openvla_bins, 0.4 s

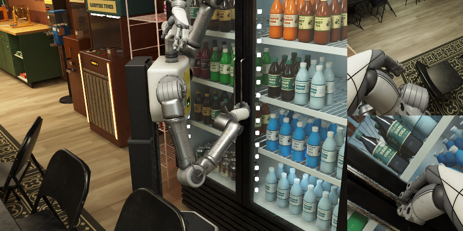R 361 -58 2158, 5 -37 93, 100 -3 -7, 0, tips 18 46 133, 25 58 136, 6 55 135, -11 59 132. L -19 -315 1705, -43 83 36, -52 -55 65, 104, tips 9 10 133, 25 -112 135, 6 -113 135, -11 -113 131. Camera 1730, -6 -93 -35

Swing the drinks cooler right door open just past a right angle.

119 132 121 129 122 128 0 130 145 117 125 117 122 127 123 125 128 125 126 129 128 129 128 128 128 255 128 128 128 128 128 128 128 128 128 128 128 128
